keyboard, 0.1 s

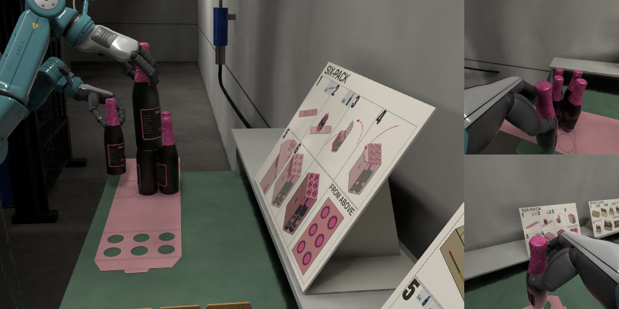R -179 158 932, 37 75 55, 83 0 -56, 34, tips 14 21 124, 21 68 125, 4 72 125. L -344 348 1273, 44 74 -50, -75 0 -66, 33, tips 16 -23 124, 21 -70 125, 4 -73 125. Base. Camera 540, 0 33 94, 100 -2 0

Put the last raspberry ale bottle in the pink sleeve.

R> x15 L> d7 f5 s1 x15
